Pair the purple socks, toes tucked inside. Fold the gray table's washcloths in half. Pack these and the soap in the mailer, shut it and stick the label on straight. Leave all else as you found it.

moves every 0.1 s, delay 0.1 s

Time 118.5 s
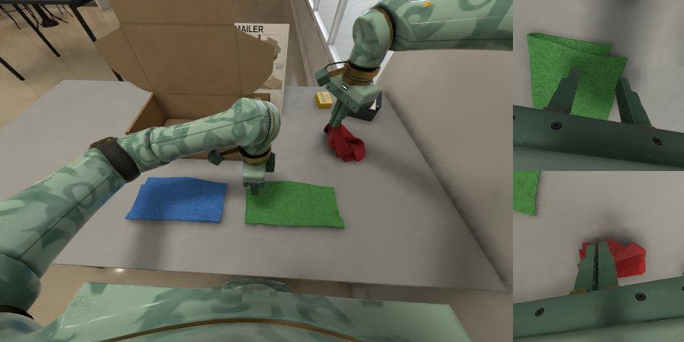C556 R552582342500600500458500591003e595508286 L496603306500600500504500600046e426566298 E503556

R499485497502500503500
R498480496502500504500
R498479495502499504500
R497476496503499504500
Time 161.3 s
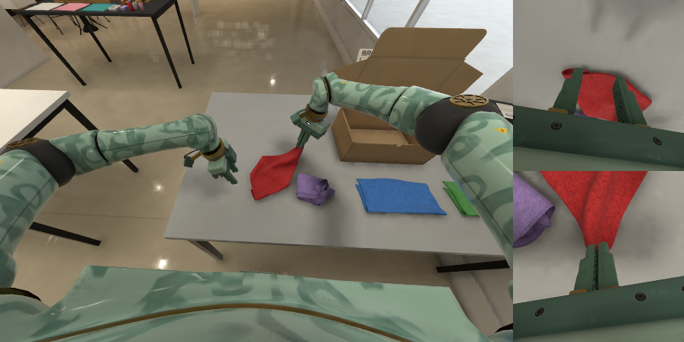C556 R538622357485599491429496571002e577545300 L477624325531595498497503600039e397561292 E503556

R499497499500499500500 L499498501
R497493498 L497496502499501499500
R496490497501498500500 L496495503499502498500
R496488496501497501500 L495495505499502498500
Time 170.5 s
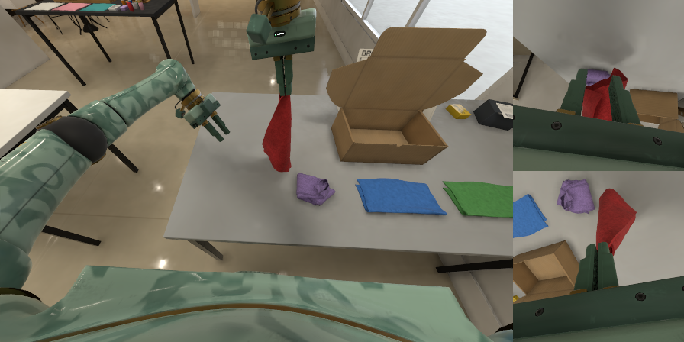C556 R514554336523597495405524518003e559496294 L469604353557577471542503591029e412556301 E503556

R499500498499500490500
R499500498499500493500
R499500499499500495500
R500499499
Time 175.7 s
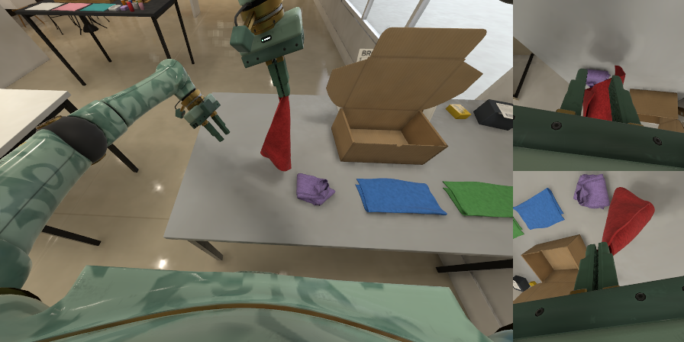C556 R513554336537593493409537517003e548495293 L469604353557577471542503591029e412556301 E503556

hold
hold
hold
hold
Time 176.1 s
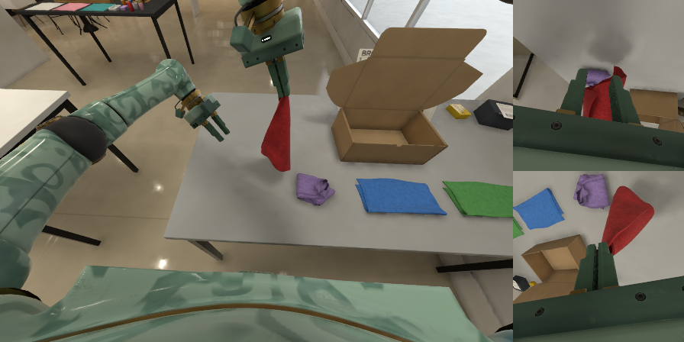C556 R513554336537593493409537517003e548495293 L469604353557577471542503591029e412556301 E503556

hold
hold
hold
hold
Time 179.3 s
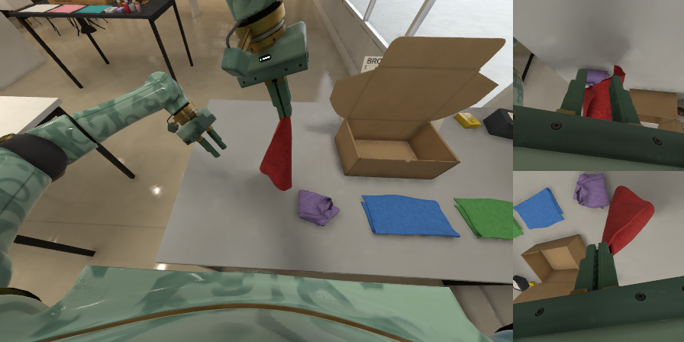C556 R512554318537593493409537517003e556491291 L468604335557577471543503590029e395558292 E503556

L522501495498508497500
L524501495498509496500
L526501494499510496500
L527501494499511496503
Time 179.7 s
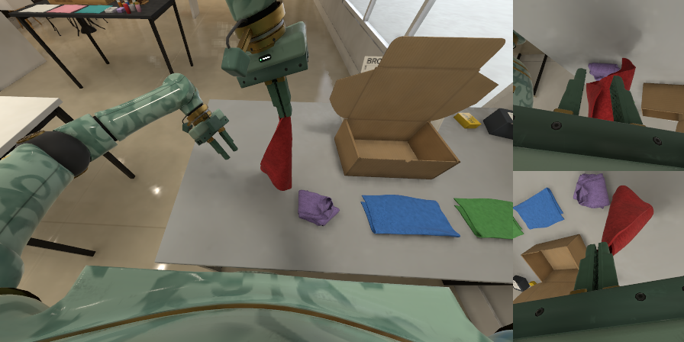C556 R512554318537593493409537517003e556491291 L478605333556573461554503584032e403560296 E503556

L527501494498511496500
L525501494498510496500
L522501495499508497500
L517500496499506497500
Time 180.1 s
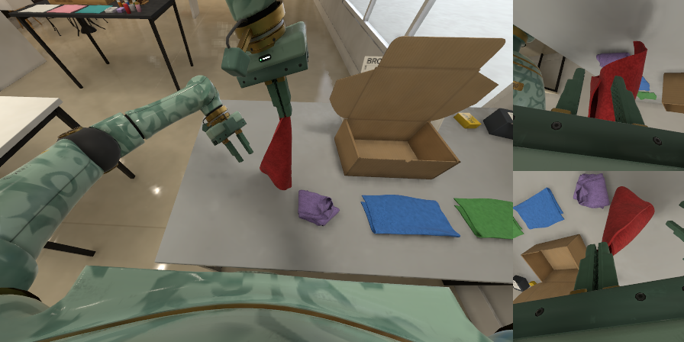C556 R512554318537593493409537517003e556491291 L489605331554568450567501574035e415562300 E503556

L509500497
L503500499500501500500
hold
hold
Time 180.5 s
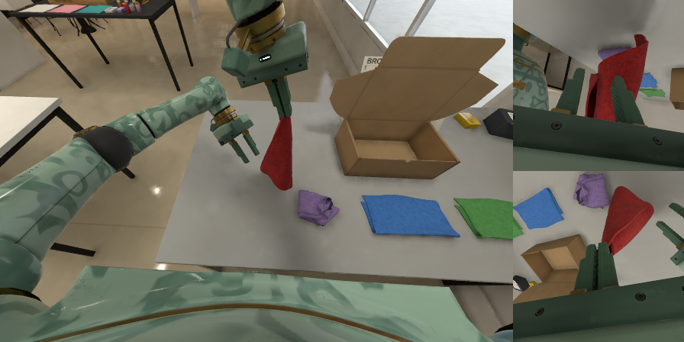C556 R512554318537593493409537517003e556491291 L493606331553567447571500571035e421562302 E503556

hold
hold
hold
hold
hold
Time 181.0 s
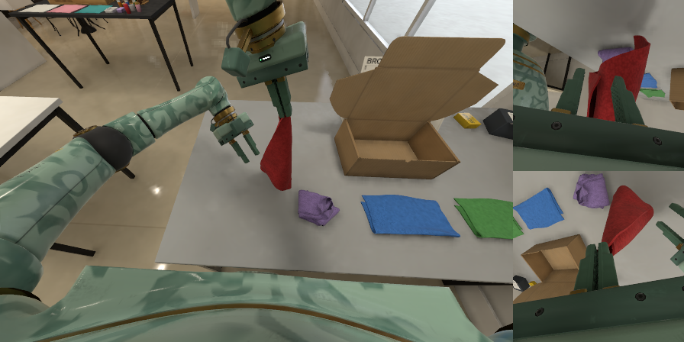C556 R512554318537593493409537517003e556491291 L493606331553567447571500571035e421562302 E503556

hold
hold
hold
hold
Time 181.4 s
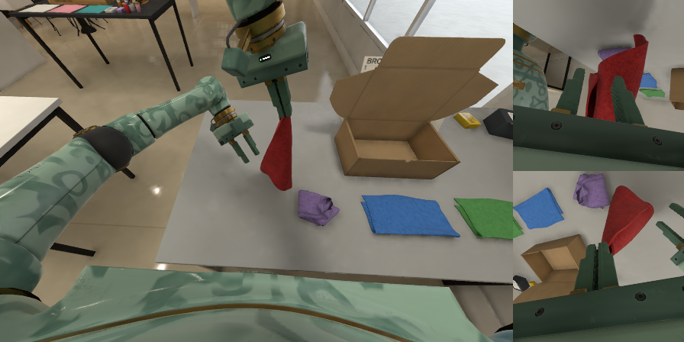C556 R512554318537593493409537517003e556491291 L493606331553567447571500571035e421562302 E503556

hold
hold
hold
L500496498
L500493497500500500497
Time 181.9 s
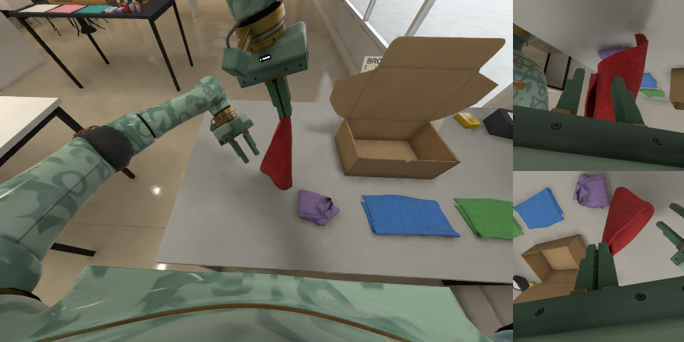C556 R512554318537593493409537517003e556491291 L493605330553567447571500571035e421562302 E503556

L500492497
L500491497
L500491496
L500492496500500500495
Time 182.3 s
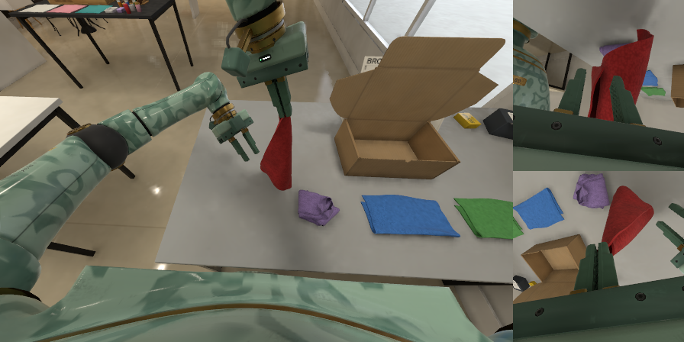C556 R512554318537593493409537517003e556491291 L493602329553567448570500571032e419561302 E503556

L500492496
L500492495
L500493495
L500493495500500500495
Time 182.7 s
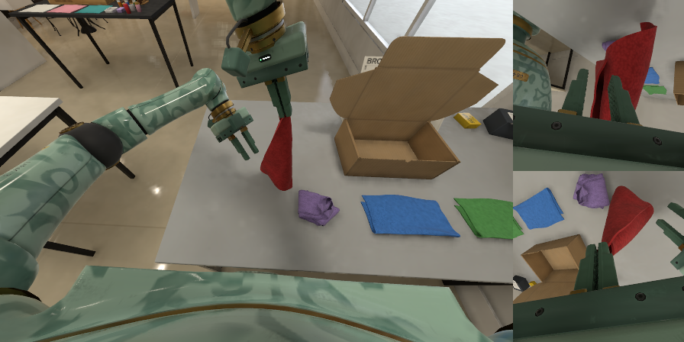C556 R512554318537593493409537517003e556491291 L493599327553567448570500571027e417560302 E503556

L500494495
L501496495
L502497494
L503497494
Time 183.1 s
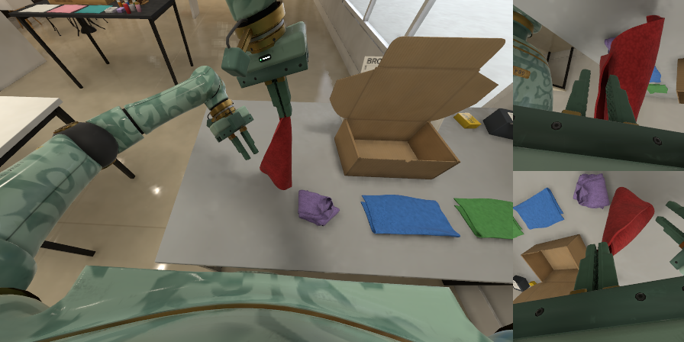C556 R512554318537593493409537517003e556491291 L493597325553567448570500571022e415559301 E503556

L505497493
L506498493
L507498493
L507499493
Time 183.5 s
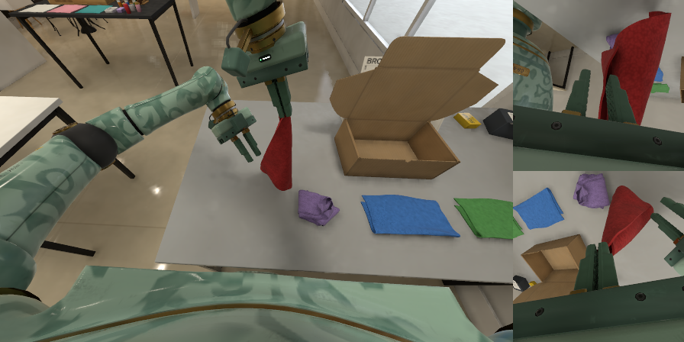C556 R512554318537593493409537517003e556491291 L495596323553567448570500571022e415560301 E503556

L507499493
L506499493
L506500493
L506501494
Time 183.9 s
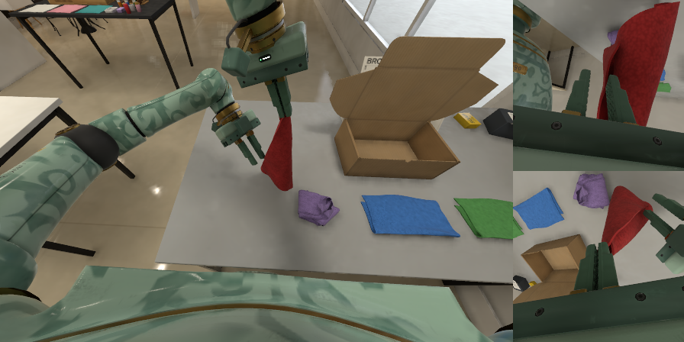C556 R512554318537593493409537517003e556491291 L498596320553567448570500571022e415560301 E503556

L506501494
L505501494
L505501495e500499500
L505501495
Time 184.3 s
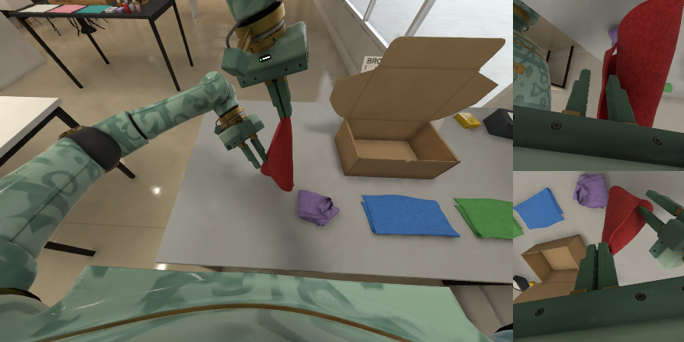C556 R512554318537593493409537517003e556491291 L501596318553567448570500571022e416561301 E503556

L505501495
L504502496
L502501498
hold
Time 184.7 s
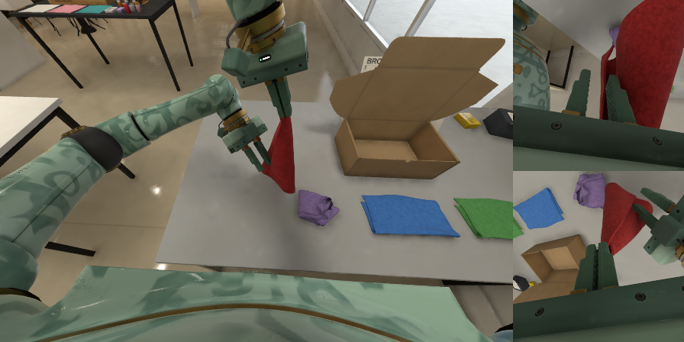C556 R512554318537593493409537517003e556491291 L503597316553567448570500571022e417562301 E503556

hold
hold
hold
hold
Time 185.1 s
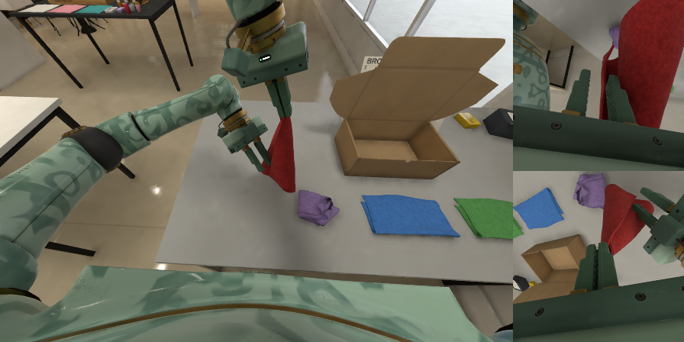C556 R512554318537593493409537517003e556491291 L503597316553567448570500571022e417562301 E503556

hold
hold
hold
hold
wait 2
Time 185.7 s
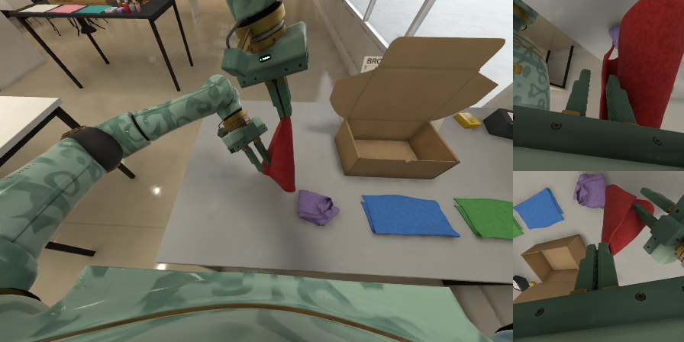C556 R512554318537593493409537517003e556491291 L503597316553567448570500571022e417562301 E503556

hold
hold
hold
hold
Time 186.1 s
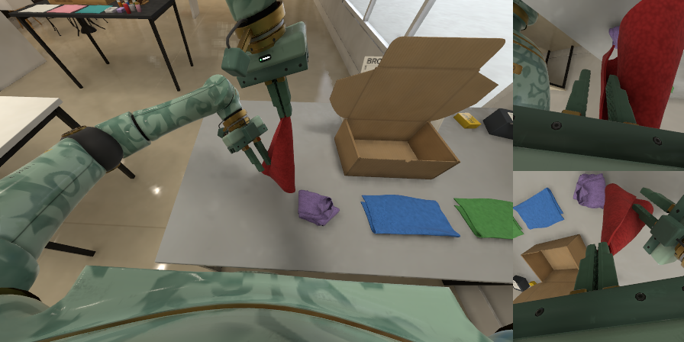C556 R512554318537593493409537517003e556491291 L503597316553567448570500571022e417562301 E503556

hold
hold
L501501497500497500500
L503502496500494500503
L503503495500493500500
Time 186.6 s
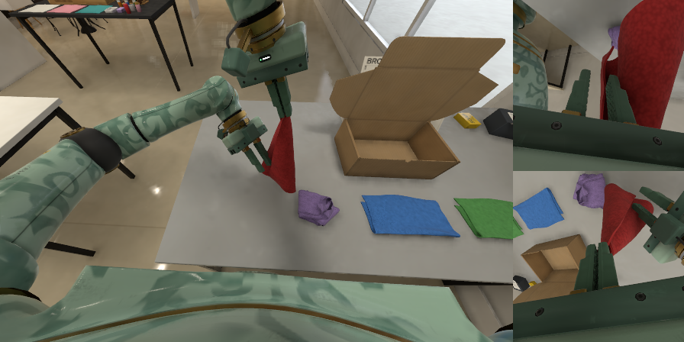C556 R512554318537593493409537517003e556491291 L503598315554567449568500573022e416562301 E503556

L503503495499492500504
L504504496499491501500
L505504496499492501500
L505505496500493500500
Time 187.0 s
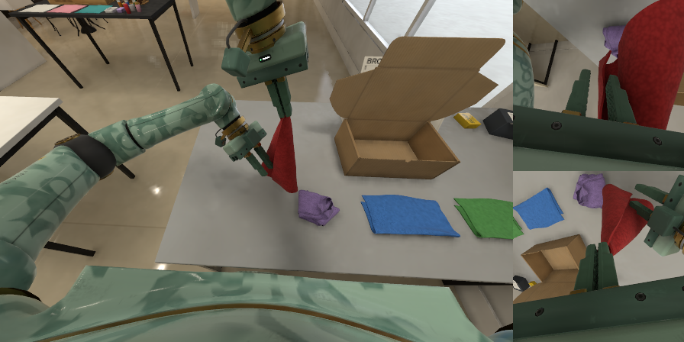C556 R512554318537593493409537517003e556491291 L505599314560567456558502581025e412565298 E503556

L504505496500493499500
L504505496500494499500
L505505497501494499500
L505505497501494500500
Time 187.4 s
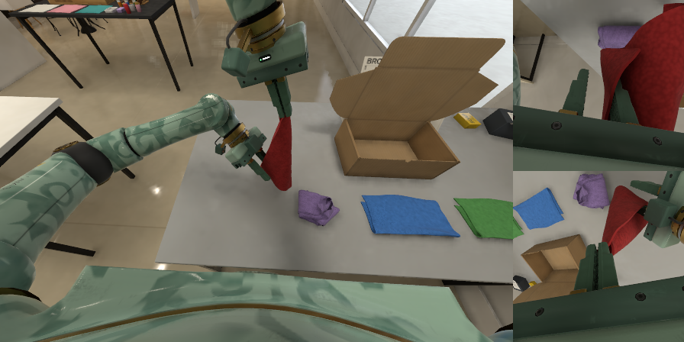C556 R512554318537593493409537517003e556491291 L507602312564567462550501587026e410567296 E503556

L504504498501495500500
L504504498501496499500
L504504498500496499500
hold
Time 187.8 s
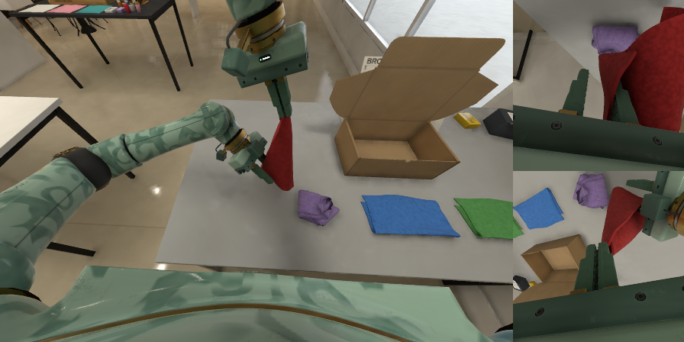C556 R512554318537593493409537517003e556491291 L509604311567567468543500590026e409569295 E503556

hold
L500500500
hold
hold
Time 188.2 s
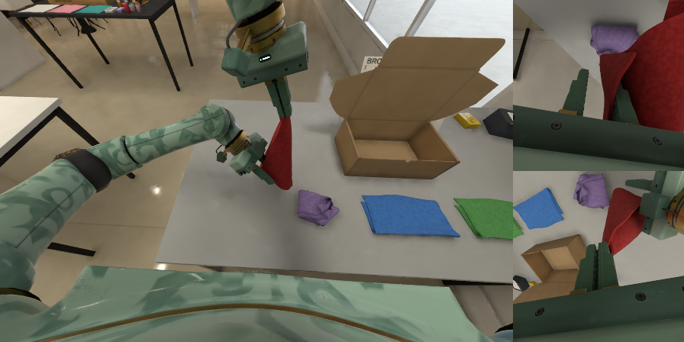C556 R512554318537593493409537517003e556491291 L509604311568566469542500591026e409570294 E503556

hold
hold
hold
hold
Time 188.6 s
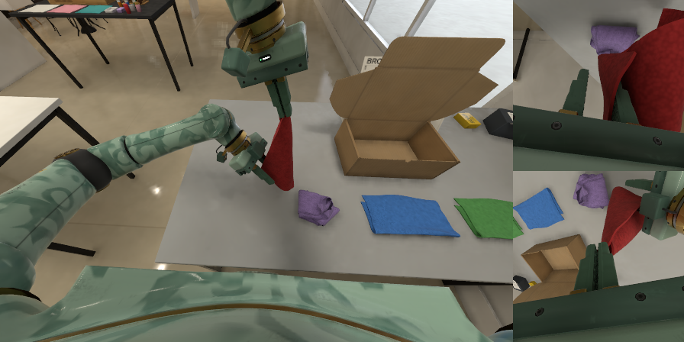C556 R512554318537593493409537517003e556491291 L509604311568566468542500591026e409570294 E503556

hold
hold
hold
L499501501
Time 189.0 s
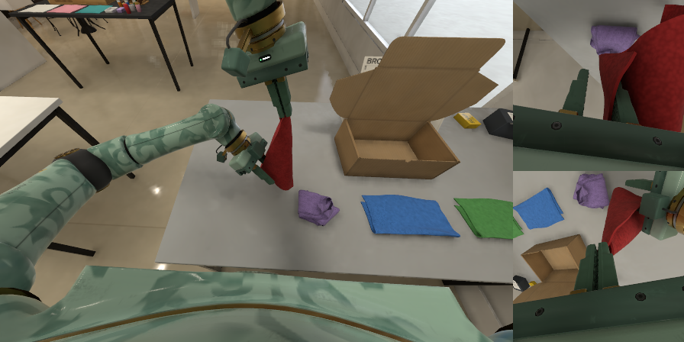C556 R512554318537593493409537517003e556491291 L509604311568566468542500591026e409570294 E503556

L497502502
L496503502
L495503503501499501500
L495503504
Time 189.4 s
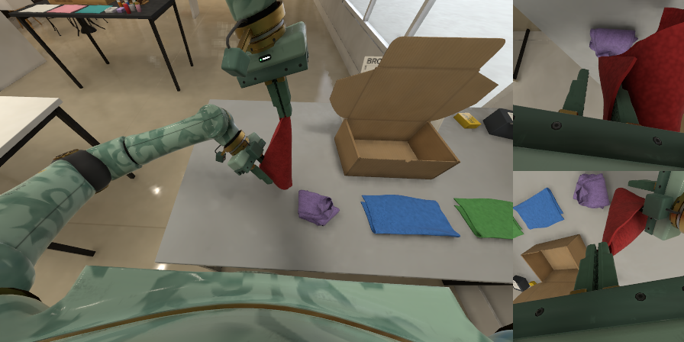C556 R512554318537593493409537517003e556491291 L508606312568567469542500591026e408570294 E503556

L495503504500500500500
L495503503
L495503503
L496503503
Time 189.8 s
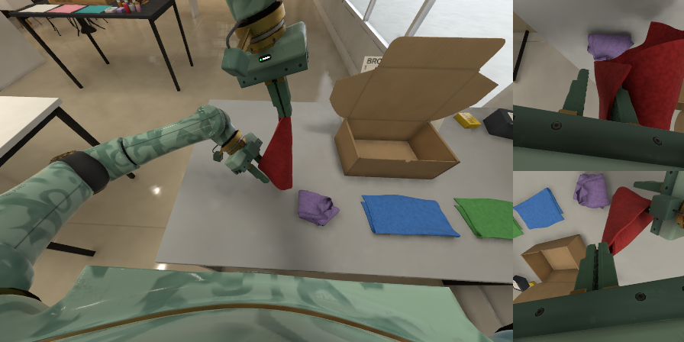C556 R512554318537593493409537517003e556491291 L506607314568567469542500591026e407571293 E503556

L497502503
hold
hold
hold
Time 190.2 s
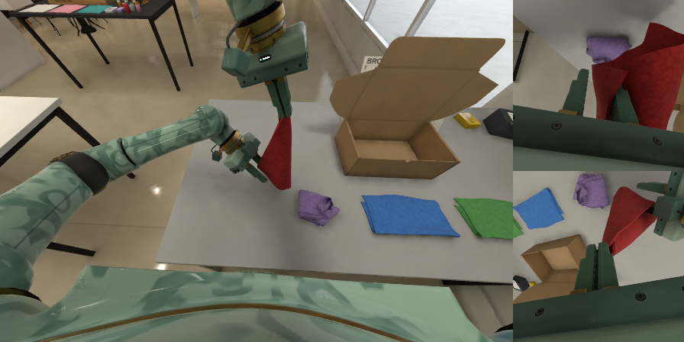C556 R512554318537593493409537517003e556491291 L505608315568567469542500591026e407571293 E503556

hold
hold
hold
hold
